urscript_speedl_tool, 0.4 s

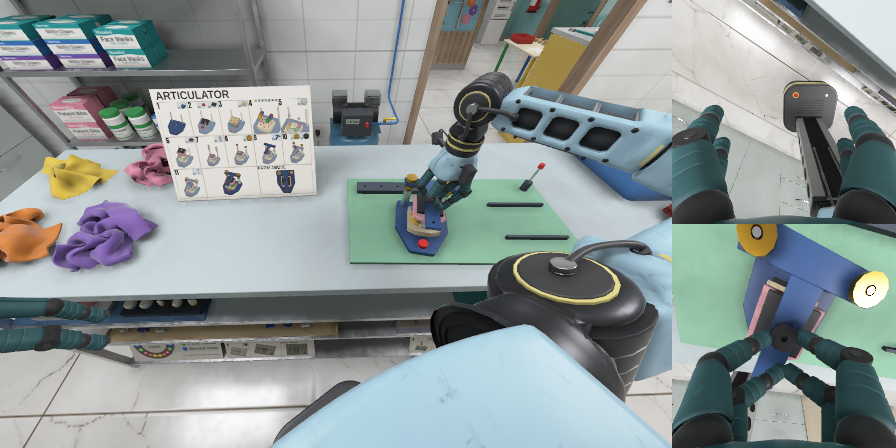R 232 381 391, 0 100 0, 98 0 21, 20, tips 19 -18 130, 19 18 131, -19 5 126, -19 -5 127. L -344 299 52, 0 100 0, 84 0 55, 112, tips 19 66 131, 19 -66 131, -19 -66 131, -19 66 131. Base. Head -33 50. Camera 513, 0 76 64, 100 0 0

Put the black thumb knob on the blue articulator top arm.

speedl(in_tool([0.015, -0.034, -0.001, 0.01, 0.01, 2.01]), a=5) # right
rq_move(245) # right
set_thumb([0.000, 0.000, 0.000]) # right
set_index([0.000, 0.000, 0.000]) # right
set_middle([0.000, 0.000, 0.000]) # right
set_ring([0.000, 0.000, 0.000]) # right
speedl(in_tool([0.000, 0.000, 0.000, 0.00, 0.00, 0.00]), a=5) # left
rq_move(0) # left
set_thumb([0.000, 0.000, 0.000]) # left
set_index([0.000, 0.000, 0.000]) # left
set_middle([0.000, 0.000, 0.000]) # left
set_ring([0.000, 0.000, 0.000]) # left
set_base([0.000, 0.000, 0.000])
set_head([0.00, 0.00])
